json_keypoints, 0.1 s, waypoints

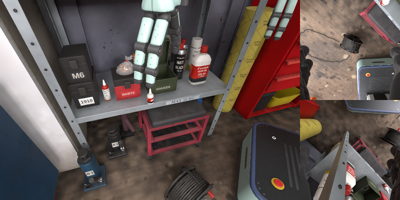R 409 -189 341, 0 0 -100, 0 100 0, 152, tips 0 -92 177, 15 90 178, -15 90 178. L 673 300 350, 0 0 -100, 0 -100 0, 152, tips 0 92 177, 15 -91 178, -15 -91 178. Camera 527 628 523, 37 -66 -65, -88 -48 -1
{"right": {"points": [408.5, -189.2, 461.3, 408.5, -275.3, 341.3, 408.5, -103.0, 341.3], "thumb": [0.0, -91.7, 176.7], "index": [15.2, 90.1, 178.2], "middle": [-15.2, 90.1, 178.2]}, "left": {"points": [672.7, 300.2, 469.6, 672.7, 214.1, 349.6, 672.6, 386.4, 349.6], "thumb": [0.0, 92.1, 176.6], "index": [15.2, -90.6, 178.0], "middle": [-15.2, -90.6, 178.0]}}

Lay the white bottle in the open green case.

{}
